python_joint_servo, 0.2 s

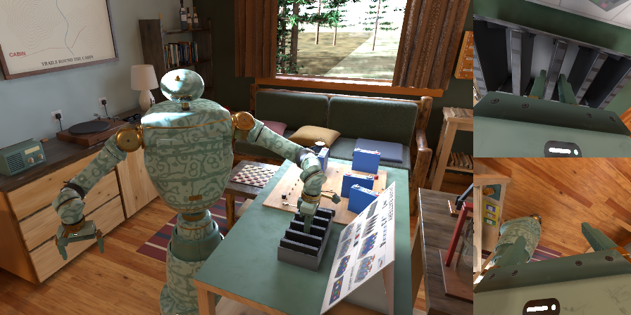R joints 16 51 3 112 163 164 123, 374 -430 50, -9 0 -100, 0 -100 0, 110. L joints 56 52 -41 93 115 -132 -55, 500 369 79, -1 -1 -100, 75 -66 0, 25. Torso joints 311. Base. Camera 1363 -123 802, -88 23 -41, 26 97 -2
right.servo_j([0.275, 0.891, 0.045, 1.960, 2.853, 2.859, 2.155])
right.gripper.move(0.110)
left.servo_j([0.980, 0.912, -0.707, 1.632, 2.003, -2.300, -0.968])
left.gripper.move(0.025)
torso.move(0.311)
base.move(0.000, 0.000, 0.000)

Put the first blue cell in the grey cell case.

left.servo_j([0.991, 0.916, -0.713, 1.635, 2.017, -2.307, -0.958])
